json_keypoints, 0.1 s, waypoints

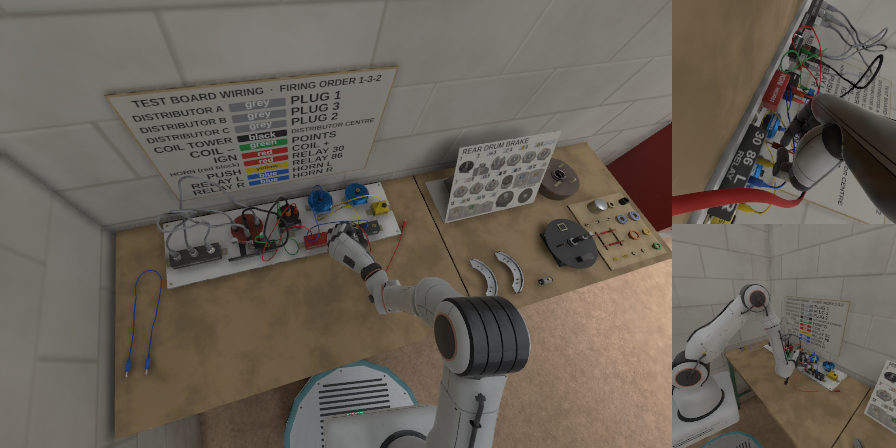R 723 61 87, 93 -23 -30, 25 97 3, 0, tips 24 50 155, 26 75 157, 10 64 89, -14 61 79, -31 59 72. Base. Camera 300 244 989, 42 -14 -89, -9 -99 11
{"arm": {"points": [611.6, 89.1, 122.5, 720.1, 51.4, 86.6, 725.2, 70.7, 87.3], "thumb": [24.3, 50.4, 155.1], "index": [26.3, 75.2, 157.5], "middle": [9.6, 64.1, 88.7], "ring": [-14.0, 60.9, 79.3], "little": [-31.0, 59.2, 71.8]}, "base": [0.0, 0.0, 0.000]}

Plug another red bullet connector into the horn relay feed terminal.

{"arm": {"points": [611.5, 89.1, 116.8, 720.0, 51.3, 80.8, 725.2, 71.0, 81.5], "thumb": [24.9, 57.7, 151.9], "index": [27.9, 68.4, 154.0], "middle": [9.6, 64.2, 89.6], "ring": [-14.3, 61.3, 79.5], "little": [-30.9, 59.2, 72.6]}, "base": [-0.1, -0.3, 0.000]}
